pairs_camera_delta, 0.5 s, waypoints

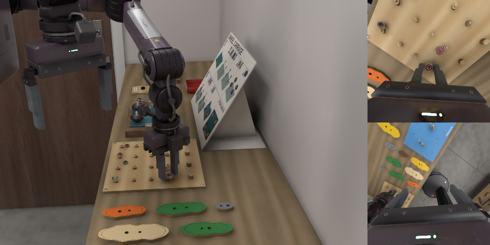R -181 -18 710, 2 92 39, -77 27 -59, 110. L -40 127 1099, 2 92 40, 78 -26 56, 28. Base. Camera 571, -2 -92 -39

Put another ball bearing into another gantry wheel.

R: position x=+0 y=+0 z=+0 | L: position x=+0 y=-6 z=-3 rotation rx=+0.0 ry=+0.0 rz=-0.1 grip=-14 | base forward=+0 left=+0 turn_left=+0.0
